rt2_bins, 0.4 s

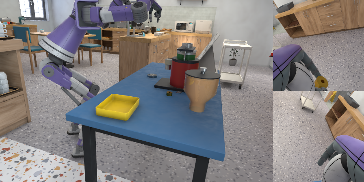R 563 -110 1062, 0 0 -100, 97 26 0, 32, tips 15 14 124, 15 79 126, 6 43 74, -10 40 66. L 544 269 1062, -3 -20 -98, -99 16 0, 10, tips 16 -30 124, 16 -64 125, 7 -45 62, -10 -43 56. Base. Camera -77 -1494 1057, 33 88 -34, 94 -34 4

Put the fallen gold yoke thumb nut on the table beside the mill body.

0 128 128 128 128 128 128 171 128 128 128 128 128 128 128 128 128 128 128 128 128 128 128 128 128 128 255 128 128 128 128 128 128 128 128 128 128 128 128 132 72 90
